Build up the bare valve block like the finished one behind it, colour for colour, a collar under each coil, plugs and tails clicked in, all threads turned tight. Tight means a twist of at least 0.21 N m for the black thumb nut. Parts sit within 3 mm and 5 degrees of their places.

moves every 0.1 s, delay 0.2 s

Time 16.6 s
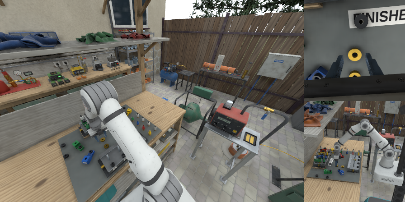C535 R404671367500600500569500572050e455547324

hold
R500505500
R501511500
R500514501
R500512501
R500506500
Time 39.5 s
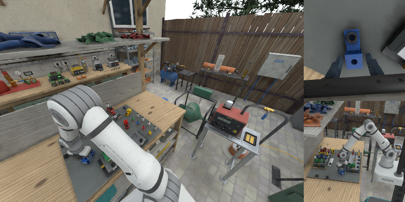C535 R395674329500600500600500491052e448543305

hold
R500499500500500500473
hold
hold
R500500500
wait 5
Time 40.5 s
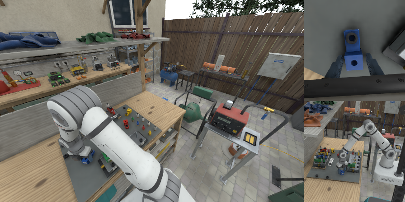C535 R395674329500600500600500491044e448543305

hold
R500495500
R501487500
R505476501500498501500
R513466502500494500500
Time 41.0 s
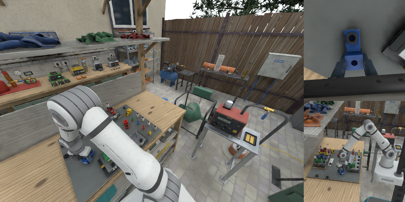C535 R395673329500600500600500491035e449542304

R522461505500489500500
R531462507501484500500
R539466509500481500500
R543470510500479499500
R546475510500477499500
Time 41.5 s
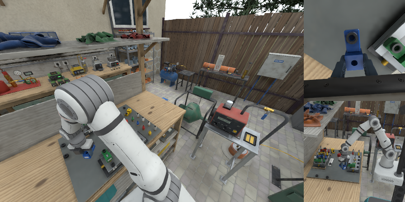C535 R405655331499600500600501509035e466530300

R547479511501476499500
R549483511501476499500
R550487511500475499500
R547493511500477499500
R541499510500480499500
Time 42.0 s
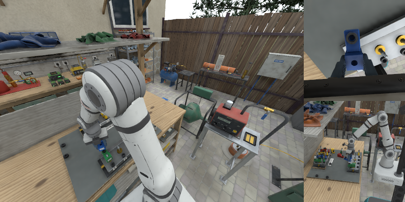C535 R429644337500600500587500549035e486522295

R531504507500485499500
R518508504500490499500
R508508502
hold
hold
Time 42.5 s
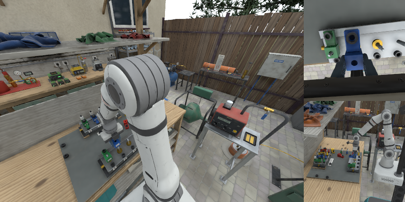C535 R445645340500600499570500571035e492520294

hold
R500506500
R500514500
R500521501
R500524500
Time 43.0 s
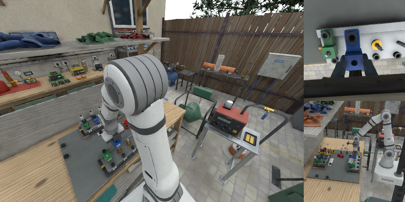C535 R446647340501600499570500571035e490521296

R500525500
R500523500
R500518500
R500512500
hold
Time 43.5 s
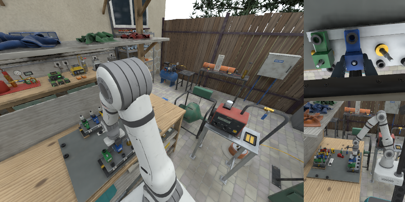C535 R446659340501600499570500571035e484524303

hold
R500501500
hold
R500500500
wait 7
R500500500500500500510
R500500500500500500509
hold
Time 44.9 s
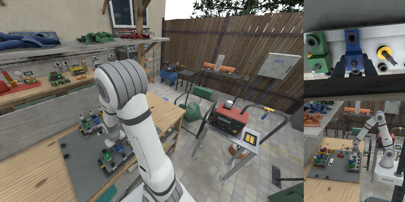C535 R446661340501600500570500571035e482525304

hold
hold
R500494500
R500484500
R501476501500499500500
R501473504500497500508
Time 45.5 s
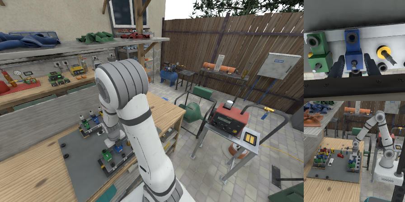C535 R446659340501600499570500571044e484524302

R499475516500492500500
R498479532500484500500
R498486546500477500500
R498492554500472500500
R498496558501470500500
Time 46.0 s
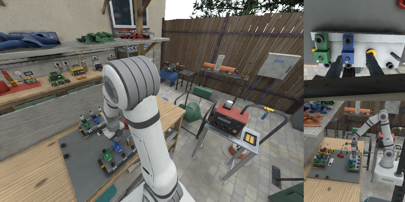C535 R445648349500600499557500582052e488522300

R498500559501469500500
R498503559501469500500
R498505559501469500500
R498506559501469500500
R498507559501469500500
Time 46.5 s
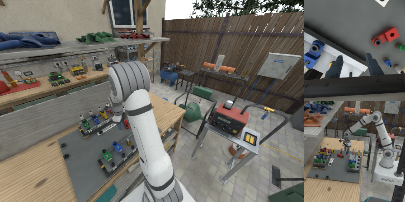C535 R444647382500600500501500600052e483531320

R498509558501469499500
R498510558501469500500
R498511558501469500500
R498512558501470500500
R497514557501470500500
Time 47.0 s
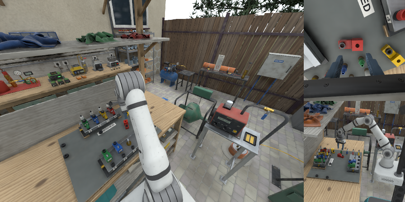C535 R444651410500600500453500588052e479542337

R497515556500470500500
R498517554501471500500
R498519550501474500500
R498518538501480500500
R498516523501487500500
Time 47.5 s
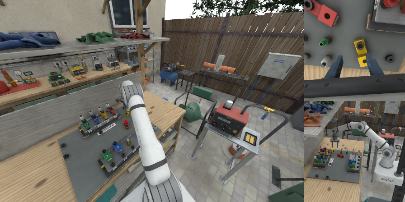C535 R443659439500600500414500552052e476565356

R499510511501493500500
hold
R500501501
hold
hold
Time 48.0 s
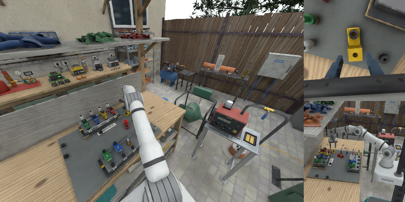C535 R442665448500600500407500536052e475581365

R499503499
R499508500
R499514500
R499517501
R499516500
R500513500
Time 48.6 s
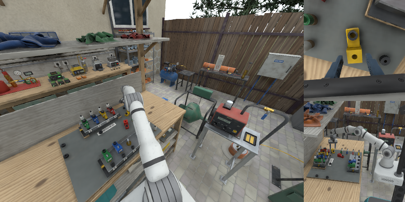C535 R442668448500600500407500537052e474582365

R500507499
R500503500
R500500500
hold
hold
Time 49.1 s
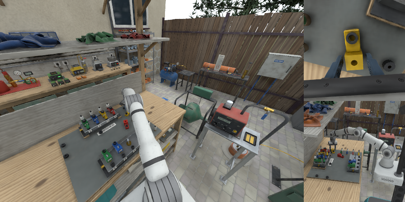C535 R442674448500600500407500537052e474585366

hold
R500500500500501500473
hold
hold
hold
hold
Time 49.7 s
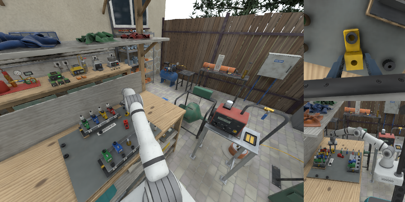C535 R442674448500600500407500538043e474585366

hold
R500498499
R500492498
R501484495500502501500
R503479485500508501500
R505477474500516500500
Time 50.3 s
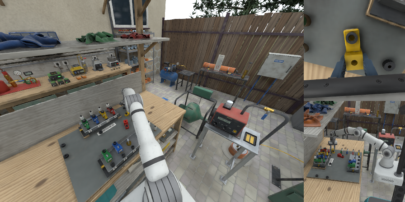C535 R442673448500600500407500538035e474584366

R507476461499523500500
R508476453499527500500
R510478449499530500500
R510480448499531500500
R510482448499531500500
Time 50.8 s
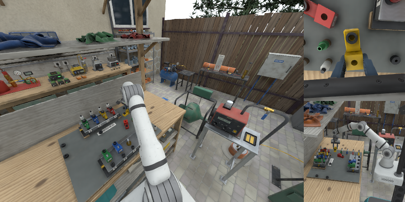C535 R445661430500600501427499568035e477557351

R510482447499531500500
R510483447499531500500
R510484447499532500500
R509485447499532500500
R509486446499532500500
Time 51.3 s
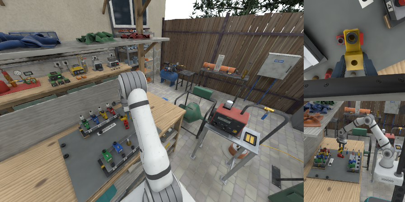C535 R449653406500600500469500595035e482541336

R510487446499532500500
R510488447499532500500
R510490446499532500500
R509492447500531500500
R509495451500529500500
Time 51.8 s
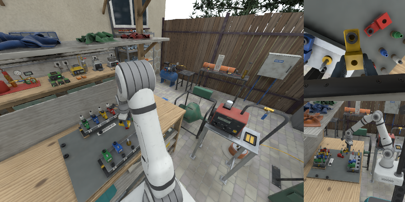C535 R455645375500600500532500595035e490525311

R507499459499525500500
R505504472499517500500
R502506485499510500500
R501504494
hold
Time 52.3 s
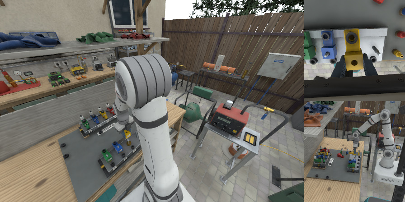C535 R458645354500600500568500573035e494521299

hold
R500501500
R500506500500501500500
R501513500
R501520500
